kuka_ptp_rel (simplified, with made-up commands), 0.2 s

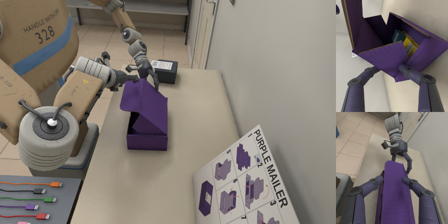R joints 62 34 -84 128 -38 -31 145, 309 15 211, 23 75 -62, 93 1 36, 42, tips 0 -28 146, 0 30 147. L joints 43 50 -87 99 -1 7 62, 400 109 110, 40 -83 -40, -37 26 -89, 40, tips 0 24 144, 0 -33 147. Torso joints 584. Base. Camera 460 -692 702, 1 75 -66, 100 4 6

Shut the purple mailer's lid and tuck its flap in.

R: PTP_REL {A1 1.18, A2 0.18, A3 0.78, A4 -1.67, A5 -0.79, A6 2.73, A7 0.04}
R: GRIP(43.7)
R: SET_thumb({thumb_x 0.0, thumb_y -1.1, thumb_z -0.6})
L: GRIP(42.7)
L: SET_thumb({thumb_x 0.0, thumb_y 1.2, thumb_z 0.0})
L: SET_index({index_x 0.0, index_y -1.3, index_z 0.3})
